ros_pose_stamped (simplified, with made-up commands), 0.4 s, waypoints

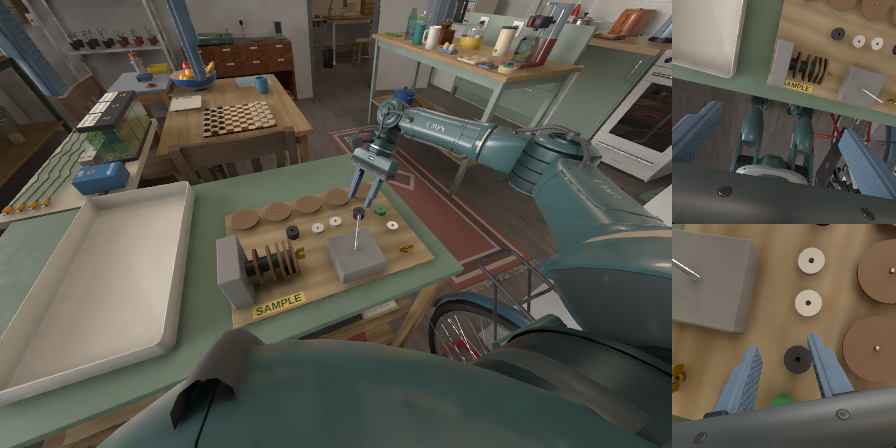R 516 -261 89, -18 42 -89, 92 38 -1, 44. L 413 59 424, 0 0 -100, 0 -100 0, 110. Base. Head -22 46. Camera 104 -30 483, 64 -25 -73, -37 -93 0
right_pose: {position: {x: 0.5158, y: -0.2607, z: 0.0888}, orientation: {x: -0.541, y: -0.807, z: -0.129, w: 0.198}}
right_gripper: {position: 0.0438}
left_pose: {position: {x: 0.4125, y: 0.0593, z: 0.4238}, orientation: {x: 1.000, y: 0.001, z: 0.001, w: 0.000}}
left_gripper: {position: 0.1100}
base: {forward: 0.0000, left: 0.0000, turn_left: 0.000}
head: {pan: -0.377, tilt: 0.811}

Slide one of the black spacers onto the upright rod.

right_pose: {position: {x: 0.5281, y: -0.2664, z: 0.0688}, orientation: {x: -0.541, y: -0.808, z: -0.130, w: 0.195}}
left_pose: {position: {x: 0.4125, y: 0.0595, z: 0.4237}, orientation: {x: 1.000, y: 0.001, z: 0.000, w: 0.000}}
head: {pan: -0.377, tilt: 0.810}
